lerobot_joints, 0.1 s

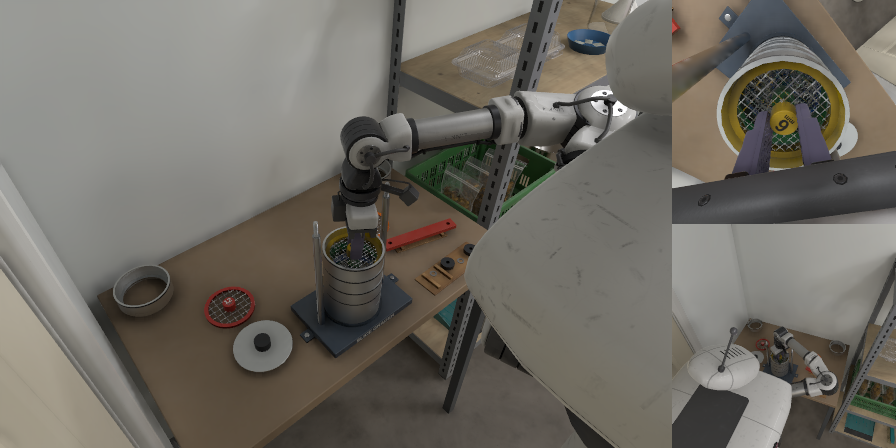R joints 72 105 -81 133 -72 83 3, 587 -5 181, 2 5 -100, -86 52 1, 24. Torso joints 676. Base. Camera 120 394 809, 58 -44 -68, -62 -79 -2
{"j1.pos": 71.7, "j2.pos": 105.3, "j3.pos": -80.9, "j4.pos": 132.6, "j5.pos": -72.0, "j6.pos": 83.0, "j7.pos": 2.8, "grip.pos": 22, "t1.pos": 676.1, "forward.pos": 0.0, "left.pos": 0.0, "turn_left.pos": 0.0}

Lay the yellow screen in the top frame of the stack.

{"j1.pos": 71.6, "j2.pos": 104.9, "j3.pos": -82.0, "j4.pos": 133.0, "j5.pos": -73.2, "j6.pos": 82.3, "j7.pos": 3.0, "grip.pos": 0, "t1.pos": 676.2, "forward.pos": 0.0, "left.pos": 0.0, "turn_left.pos": 0.0}
